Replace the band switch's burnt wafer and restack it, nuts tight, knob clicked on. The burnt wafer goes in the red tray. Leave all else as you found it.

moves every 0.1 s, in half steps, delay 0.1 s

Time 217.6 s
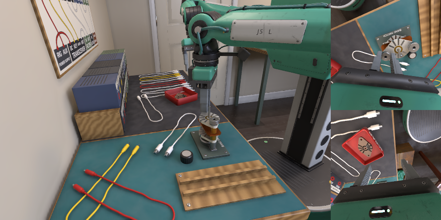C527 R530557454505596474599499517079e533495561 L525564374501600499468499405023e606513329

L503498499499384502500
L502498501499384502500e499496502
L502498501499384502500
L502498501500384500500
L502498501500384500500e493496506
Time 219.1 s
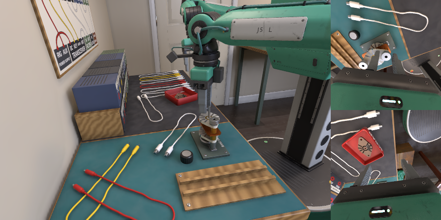C527 R530557454505596474599499517079e533495561 L525564374501600499535501594033e606511330

L503498499499384502500e499492502
L502498501499382502500
L502498501499382502500
L502500501499384502500
L503500499499384502500e497498503
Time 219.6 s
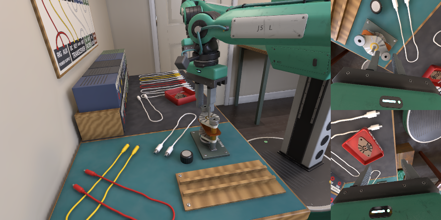C527 R530557454505596474599499517079e533495561 L525564374501600499437501577033e606509330

L503498499499384502500
L503496499499384502500e496490505
L503498499500384500500
L502498501499384502500
L503498499499384502500e499494502
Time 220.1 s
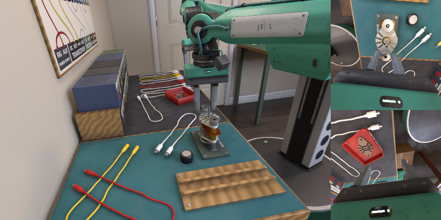C527 R530557454505596474599499517079e533496561 L525564374501600499401501484033e606507330

L503498499499400502481
L503498499500474500500
L504500502500560500500
L503500499502606501500e495506502
L503500499503616499500
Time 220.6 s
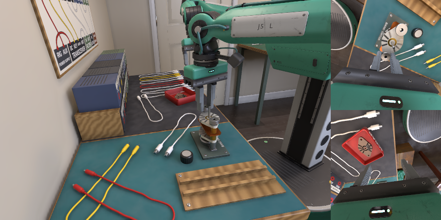C527 R530557454505596474599499517079e533496561 L525564374501600498407500463024e606507330

L503500499501620498500
L503500499501618498500e494508504
L503500499501616498500
L503498499501616498500
L504498500501616498500e494506504
